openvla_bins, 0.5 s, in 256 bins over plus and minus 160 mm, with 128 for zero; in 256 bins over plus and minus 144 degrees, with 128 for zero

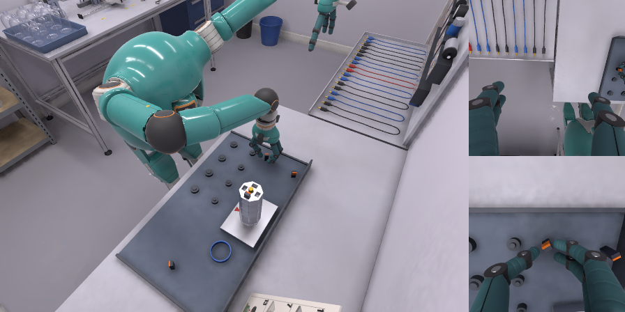R 108 0 911, 9 65 75, 86 33 -39, 21, tips 0 -20 145, 12 18 147, -12 18 146. L 296 -409 911, 2 65 76, -55 64 -54, 126, tips 0 75 145, 12 -74 147, -12 -74 147. Base. Camera 728, -2 -65 -76

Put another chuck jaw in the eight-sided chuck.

128 128 128 128 128 128 24 128 132 128 128 124 128 128 125 128 128 128 128 128 128 128 255 128 128 128 128 128 128 128 128 128 128 128 128
